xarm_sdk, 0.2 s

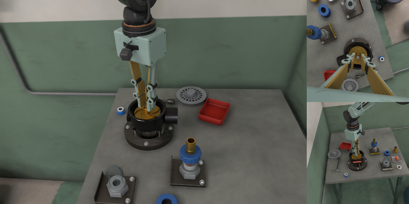R 830 590 938, 0 0 -100, -86 52 0, 24. Camera 941 -37 1426, -11 78 -61, 99 9 -6
arm.set_servo_cartesian([829.7, 589.8, 937.7, -180.0, -0.1, -121.1])
arm.set_gripper_position(114)

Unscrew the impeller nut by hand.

arm.set_servo_cartesian([829.9, 590.0, 937.9, -179.9, 0.0, -121.0])
arm.set_gripper_position(2)
